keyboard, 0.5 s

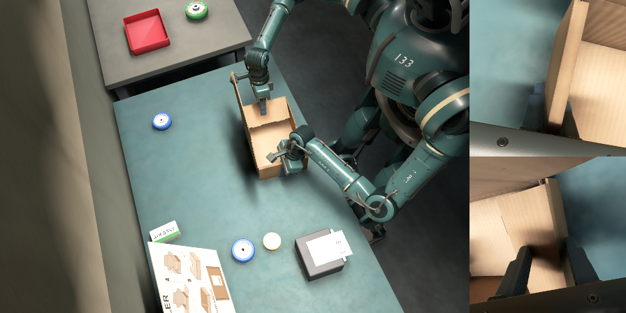R -25 1211 872, 2 97 -23, -23 22 95, 42. L 31 1270 639, -32 95 -7, -22 0 98, 10. Base. Camera 1290, -9 87 49, 100 10 0

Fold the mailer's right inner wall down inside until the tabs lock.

R> d2 f34 w3 i8 e2 j17 x17 L> x1
